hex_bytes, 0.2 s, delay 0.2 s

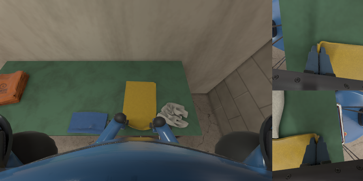R 142 895 177, 1 100 7, -8 7 -99, 6. L -98 894 202, 0 100 8, 7 -8 99, 7. Base. Head 0 60. Camera 1744, 0 87 50, 100 0 0

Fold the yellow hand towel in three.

7A49187CE800800800FFF8886E27D8800800800EB6800800800800800
